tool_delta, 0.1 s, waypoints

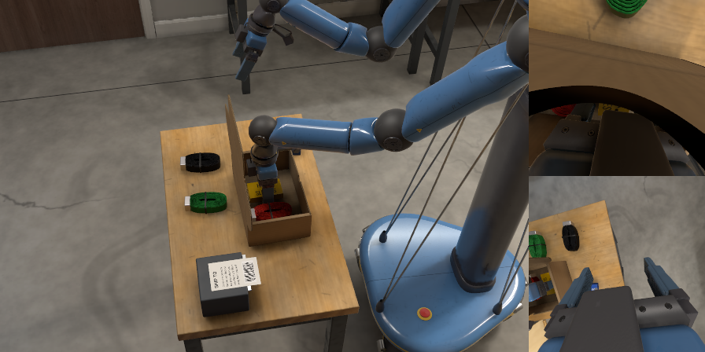R -84 1142 1434, -42 91 -5, -11 0 99, 94. L -17 1333 1139, 0 100 1, -19 0 98, 65. Base. Camera 1351, -1 75 67, 100 1 0

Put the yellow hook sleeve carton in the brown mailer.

R501500500500500500500 L500500500500501498505 B500501500
